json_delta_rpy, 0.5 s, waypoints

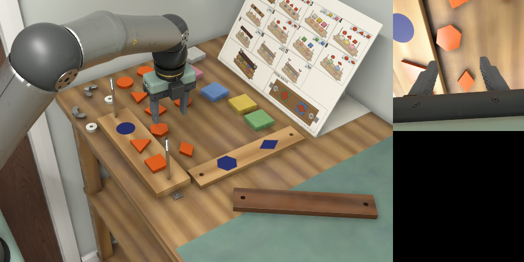R 557 82 894, 0 8 -100, 100 -8 -1, 62. Camera 90 -766 1662, 41 64 -65, 84 -54 0

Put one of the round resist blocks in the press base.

{"arm": {"position": {"x": 86.9, "y": 88.6, "z": -20.1}, "rotation": {"roll": 5.0, "pitch": -0.6, "yaw": -5.4}}}
